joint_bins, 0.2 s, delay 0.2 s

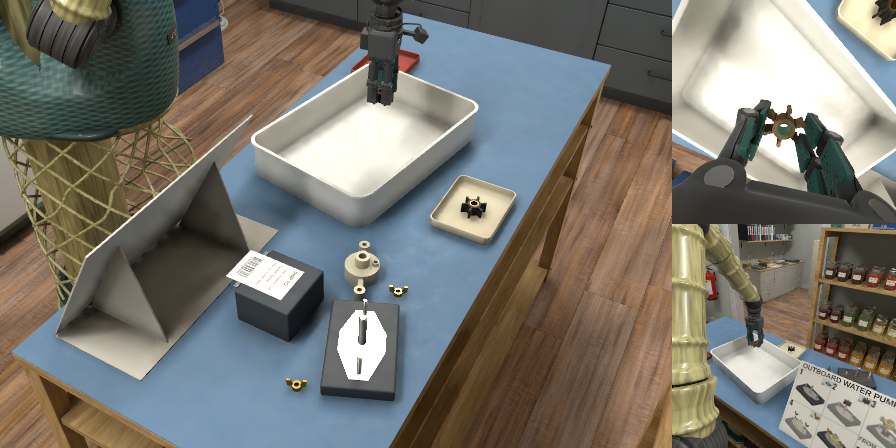R joints 150 -13 0 108 16 -43 1, 704 -136 174, -1 -1 -100, -13 -99 1, 45. Torso joints 580. Base. Camera 799 -1484 989, -11 74 -67, 99 14 0

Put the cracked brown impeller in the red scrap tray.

126 127 149 121 110 127 152 80 129 128 128 128
